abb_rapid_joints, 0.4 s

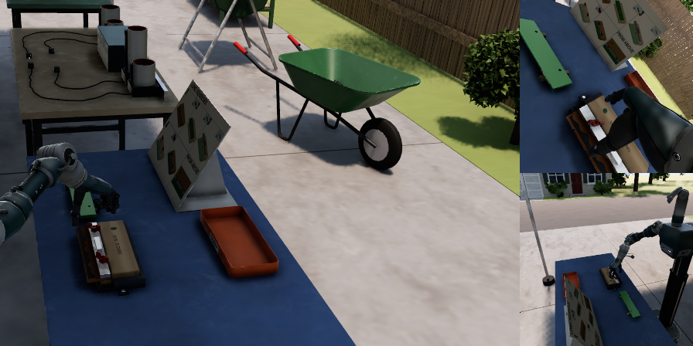R joints 29 52 -48 127 37 -68 33, 451 -107 95, 1 -1 -100, 89 46 1, 94, tips 15 -8 124, 23 99 126, 6 103 125, -10 40 67, -21 39 60. Torso joints 782. Base. Camera 266 -1697 999, 34 84 -43, 94 -33 8
MoveAbsJ [29.3,52.1,-48.0,126.5,36.6,-68.1,32.8], vmax, fine, tool0;
g_MoveTo 94.0;
Set_thumb [15.0,-8.0,124.0];
Set_index [23.2,99.4,126.3];
Set_middle [6.3,102.6,125.1];
Set_ring [-9.7,40.1,66.6];
Set_little [-21.0,39.3,59.7];
Set_torso [781.6];
Set_base [0.0,0.0,0.0];

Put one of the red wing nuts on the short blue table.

MoveAbsJ [31.3,55.8,-49.9,122.7,49.5,-57.2,13.5], vmax, fine, tool0;
g_MoveTo 56.1;
Set_thumb [15.1,15.0,124.3];
Set_index [23.3,81.7,125.6];
Set_middle [6.3,81.7,125.0];
Set_ring [-9.5,40.2,66.7];
Set_little [-20.8,39.4,59.7];
Set_base [0.0,0.1,0.0];
